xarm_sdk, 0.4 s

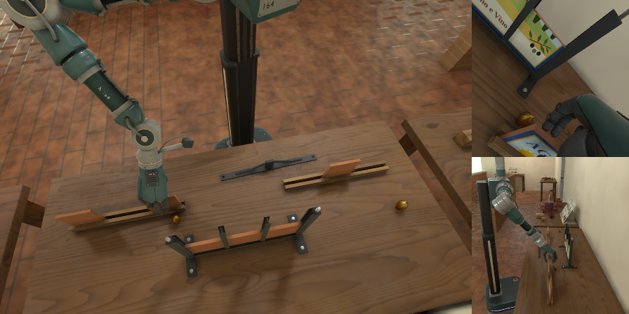R 308 -492 94, -5 -17 -98, 95 -30 0, 31, tips 15 24 124, 24 70 125, 6 70 125, -10 40 66, -21 39 59. Base. Camera 639 -394 775, -45 21 -87, 48 88 -3
arm.set_servo_cartesian([308.0, -491.9, 93.7, -180.0, 10.4, 72.4])
arm.set_gripper_position(278)
arm.move_thumb(15.0, 23.7, 124.3)
arm.move_index(24.2, 69.9, 125.4)
arm.move_middle(6.0, 70.2, 125.4)
arm.move_ring(-9.6, 40.1, 65.7)
arm.move_little(-21.1, 38.7, 58.8)
base.move(0.0, 0.0, 0.0)

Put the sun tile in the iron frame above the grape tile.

arm.set_servo_cartesian([305.3, -497.1, 93.2, -179.7, 0.4, 72.4])
arm.set_gripper_position(276)
arm.move_thumb(15.0, 23.8, 124.3)
arm.move_index(24.1, 69.9, 125.4)
arm.move_middle(6.0, 70.1, 125.3)
arm.move_ring(-9.6, 40.1, 65.9)
arm.move_little(-20.9, 39.0, 59.0)
